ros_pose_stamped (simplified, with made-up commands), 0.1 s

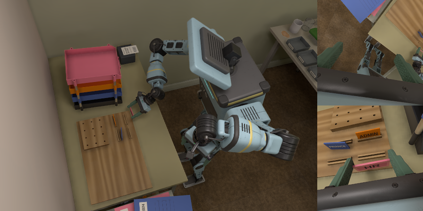R 485 -172 78, 80 6 -60, 7 -100 0, 73. L 358 371 568, 1 -1 -100, 45 -89 1, 110. Base. Camera 712 762 1611, -22 -51 -83, -96 28 8
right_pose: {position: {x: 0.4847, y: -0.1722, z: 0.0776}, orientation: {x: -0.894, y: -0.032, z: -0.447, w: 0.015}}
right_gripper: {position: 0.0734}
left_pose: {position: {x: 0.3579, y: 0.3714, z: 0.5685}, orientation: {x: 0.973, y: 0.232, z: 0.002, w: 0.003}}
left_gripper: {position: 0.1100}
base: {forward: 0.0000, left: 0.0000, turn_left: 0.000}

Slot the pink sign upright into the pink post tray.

right_pose: {position: {x: 0.4701, y: -0.1989, z: 0.1066}, orientation: {x: -0.894, y: -0.024, z: -0.447, w: 0.011}}
right_gripper: {position: 0.0634}
left_pose: {position: {x: 0.3578, y: 0.3712, z: 0.5687}, orientation: {x: 0.973, y: 0.232, z: 0.002, w: 0.003}}
